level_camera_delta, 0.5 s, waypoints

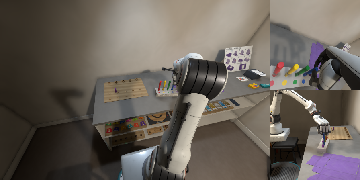R 368 577 702, 11 99 0, 44 -5 90, 3, tips 25 48 154, 26 82 156, 9 62 104, -14 57 92, -30 55 84. Base. Camera 1519, 0 69 72, 100 0 0

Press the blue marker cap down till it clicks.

R500494500500500500497t500506498i500494498m500500491r500501492l500502493 B500500500
